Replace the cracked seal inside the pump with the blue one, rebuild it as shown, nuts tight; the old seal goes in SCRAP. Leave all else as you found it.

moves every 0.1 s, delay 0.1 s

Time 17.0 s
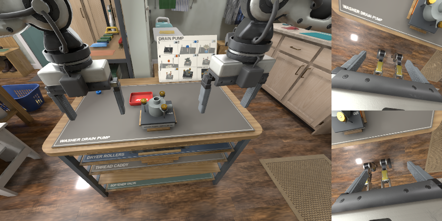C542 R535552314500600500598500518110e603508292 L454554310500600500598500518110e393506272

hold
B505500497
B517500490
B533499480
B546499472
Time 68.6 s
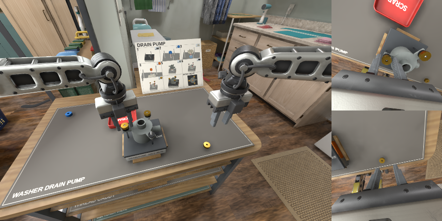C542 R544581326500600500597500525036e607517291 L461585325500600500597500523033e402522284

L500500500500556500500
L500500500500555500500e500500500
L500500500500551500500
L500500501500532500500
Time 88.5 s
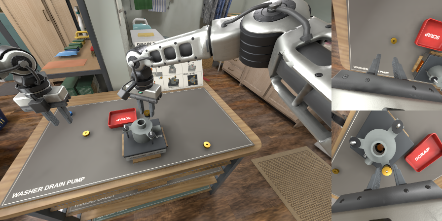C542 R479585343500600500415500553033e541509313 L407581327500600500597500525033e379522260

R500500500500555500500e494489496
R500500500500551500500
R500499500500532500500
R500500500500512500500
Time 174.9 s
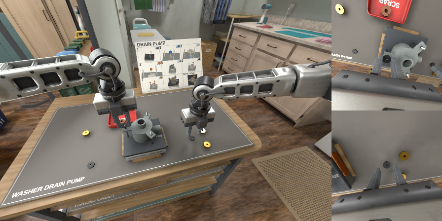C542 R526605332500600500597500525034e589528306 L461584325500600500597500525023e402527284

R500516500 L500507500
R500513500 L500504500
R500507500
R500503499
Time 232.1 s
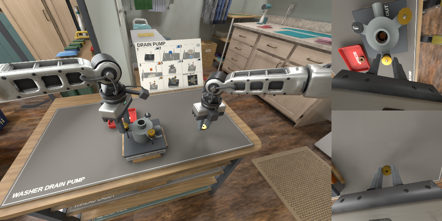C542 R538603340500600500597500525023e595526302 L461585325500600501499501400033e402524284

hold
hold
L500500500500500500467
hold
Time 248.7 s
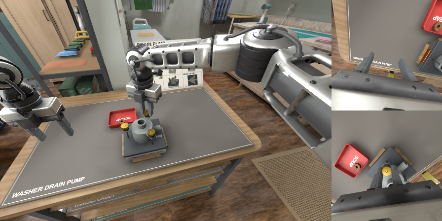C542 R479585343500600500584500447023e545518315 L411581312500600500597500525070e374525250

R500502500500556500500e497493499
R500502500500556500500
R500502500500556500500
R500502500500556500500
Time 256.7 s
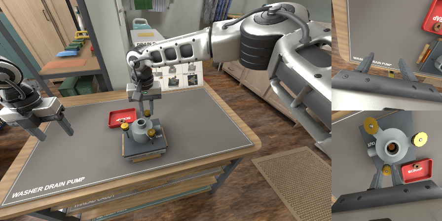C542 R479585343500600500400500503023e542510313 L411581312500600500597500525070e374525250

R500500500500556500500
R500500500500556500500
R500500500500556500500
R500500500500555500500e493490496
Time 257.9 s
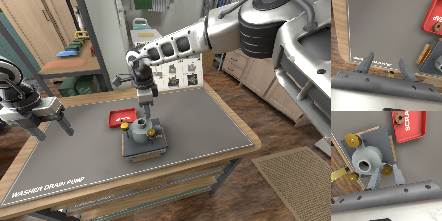C542 R479585343500600500474500597033e539505311 L411581312500600500597500525070e374525250

R500500500500455500500
R500500500500447499500
R500500500500445499500
R500500500500445500500
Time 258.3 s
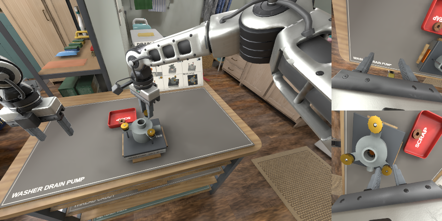C542 R479585343501600500416500554033e541508313 L411581312500600500597500525070e374525250

R500501500500445500500
R500500500500445500500
R500500500500445500500
R500500500500445500500e502503501
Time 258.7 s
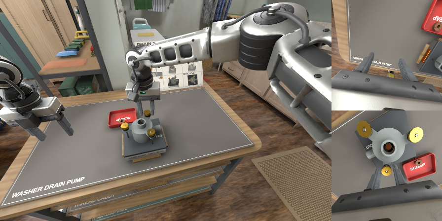C542 R479585343500600500403500475033e543512314 L411581312500600500597500525070e374525250

R500501500500445500500
R500500500500445500500
R500500500500445500500
R500500500500445500500
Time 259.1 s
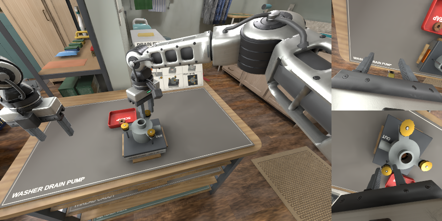C542 R479585343500600500452500412033e544514314 L411581312500600500597500525070e374525250

R500500500500445500500
R500500500500445500500
R500500500499445500500
R500500500500445500500
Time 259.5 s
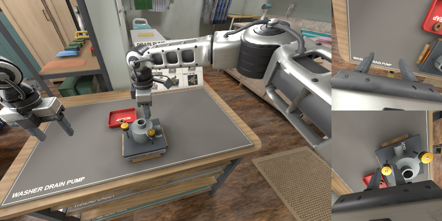C542 R479585343500600500533500405033e544517315 L411581312500600500597500525070e374525250

R500500500500445500500
R500500500500444500500e500501500
R500500500500444500500
R500500500500445500500
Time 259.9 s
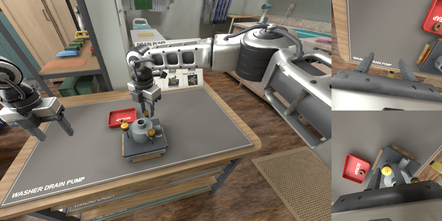C542 R479585343500600500592500461033e545518315 L411581312500600500597500525070e374525250

R500501500500445500500
R500500500500445500500
R500500500500445500500
R500500500500445500500
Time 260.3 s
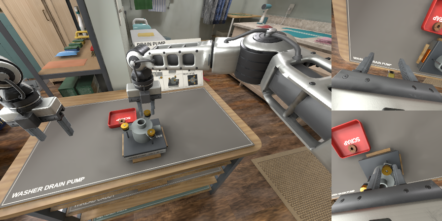C542 R479585343500600500591500541033e545521316 L411581312500600500597500525070e374525250

R500500500500449500500
R500500500500468500500
R500500500500488500500
hold
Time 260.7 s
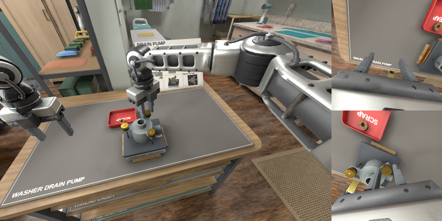C542 R479585343500600500561500579033e546522316 L411581312500600500597500525070e374525250

hold
R500500500500501500467
hold
hold
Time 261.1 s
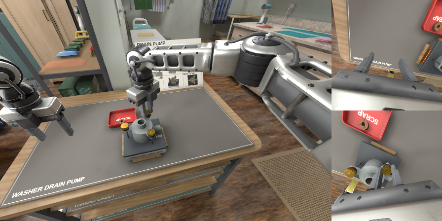C542 R479585343500600500561500579024e546522316 L411581312500600500597500525070e374525250

hold
R500500500500504500500
R500500500500523500500
R500500500500543500500e497494500
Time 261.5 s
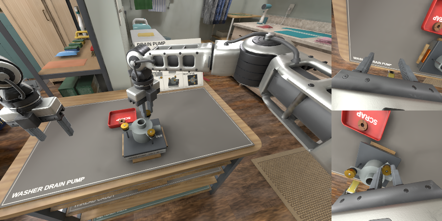C542 R479585343500600500572500569023e546522316 L411581312500600500597500525070e374525250

R500500500500553500500
R500500500500556500500
R500500500500556500500
R500500500500555500500
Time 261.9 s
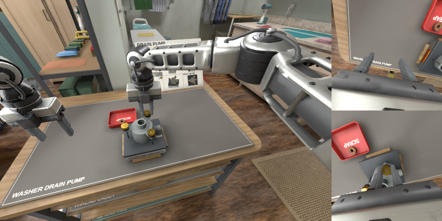C542 R479585343500600500600500495023e545520315 L411581312500600500597500525070e374525250

R500500500500555500500
R500500500500556500500
R500500500500556500500e497493499
R500500500500556500500
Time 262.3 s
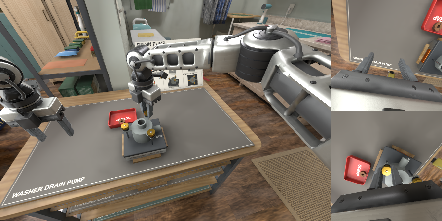C542 R479585343500600500564500423023e545518315 L411581312500600500597500525070e374525250

R500500500500556500500
R500500500500555500500
R500500500500555500500
R500500500500556500500
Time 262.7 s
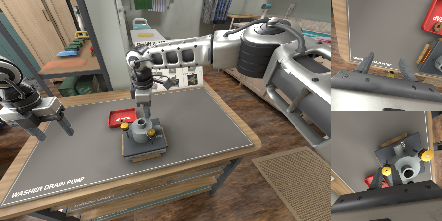C542 R479585343500600500486500401023e544516315 L411581312500600500597500525070e374525250

R500500500500556500500
R500500500500556500500e497492498
R500500500500556500500
R500500500500555500500
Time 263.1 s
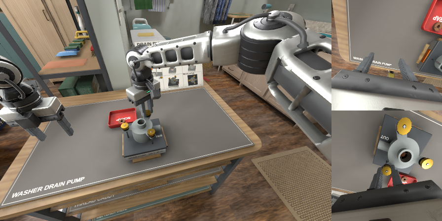C542 R479585343500600500417500444023e543513314 L411581312500600500597500525070e374525250

R500500500500555500500
R500500500500556500500
R500500500500556500500
R500500500500555500500e496490497
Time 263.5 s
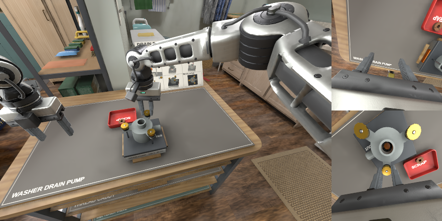C542 R479585343500600500403500524023e542510313 L411581312500600500597500525070e374525250

R500500500500555500500
R500500500500556500500
R500500500500556500500
R500500500500552500500
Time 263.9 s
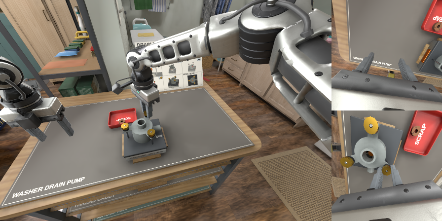C542 R479585343500600500452500588023e540507312 L411581312500600500597500525070e374525250

R500500500500532500500
R500500500500512500500
hold
hold
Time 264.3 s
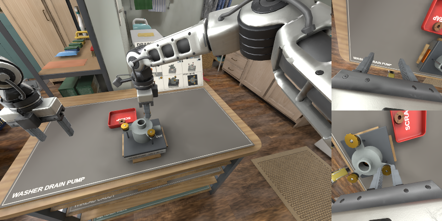C542 R479585343500600500480500598023e539506312 L411581312500600500597500525070e374525250

R500500500500497500510
R500500500500492500500
R500500500500474500500
R500500500500455500500
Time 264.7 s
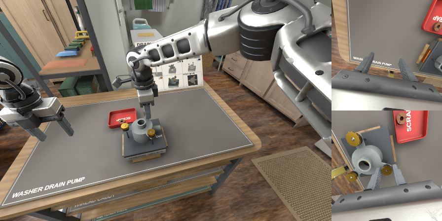C542 R479585343500600500462500593033e540507312 L411581312500600500597500525070e374525250

R500500500500447500500
R500500500500445500500
R500500500500445500500
R500500500500445500500
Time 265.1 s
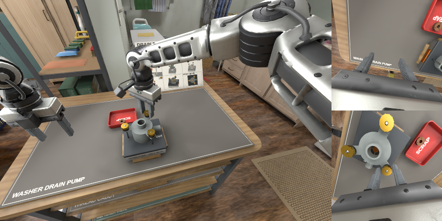C542 R479585343500600500407500536033e542510313 L411581312500600500597500525070e374525250

R500500500500445500500
R500500500500445500500e502504501
R500501500500445500500
R500500500500445500500
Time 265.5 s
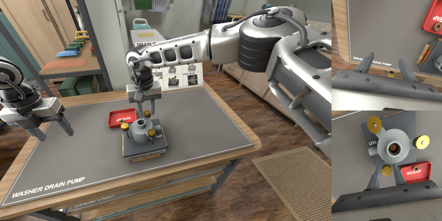C542 R479585343500600500410500456033e543513314 L411581312500600500597500525070e374525250

R500500500500445500500
R500500500500445500500
R500500500500444500500
R500500500500444500500
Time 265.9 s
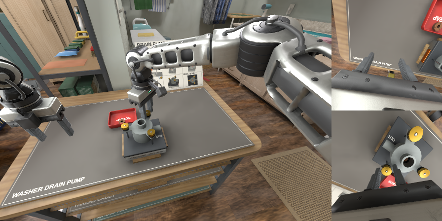C542 R479585343501600500472500404033e544516315 L411581312500600500597500525070e374525250

R500500500499445500500
R500500500500445500500
R500500500500445500500e502502500
R500501500500445500500
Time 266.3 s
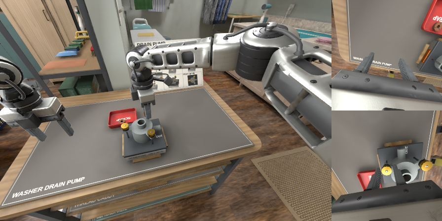C542 R479585343500600500552500414033e545518315 L411581312500600500597500525070e374525250

R499500500500445500500
R500500500500445500500
R500500500500445500500
R500500500500445500500
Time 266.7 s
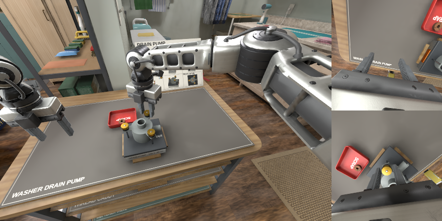C542 R479585343500600500598500480033e545520315 L411581312500600500597500525070e374525250

R500500500499445499500
R500500500500445499500
R499500500500445500500e499500500
R500500500500448500500
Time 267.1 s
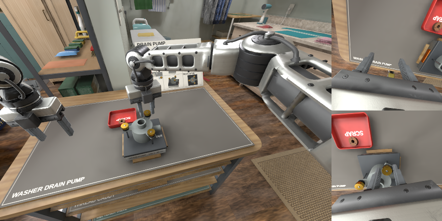C542 R479585343500600500581500558033e545521316 L411581312500600500597500525070e374525250

R500500500500468500500
R500500500500489500500
R500500500500498500500
hold
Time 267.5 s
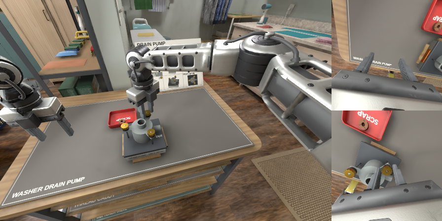C542 R479585343500600500561500579033e545522316 L411581312500600500597500525070e374525250

hold
R500500500500501500467
hold
R500500500500500500500
hold
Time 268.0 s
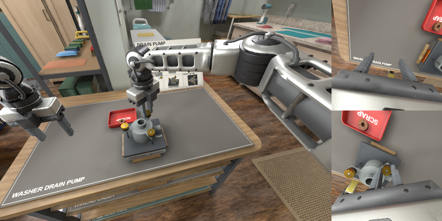C542 R479585343500600500561500579024e545521316 L411581312500600500597500525070e374525250

R500500500500503500500
R500500500500521500500
R500500500500540500500
R500500499500549500500
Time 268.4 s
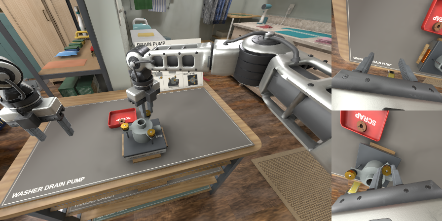C542 R479585343500600500577500564024e545521316 L411581312500600500597500525070e374525250

R500500499500550500500
R500500499500550500500
R500500500500550500500e499494499
R500500500500551500500
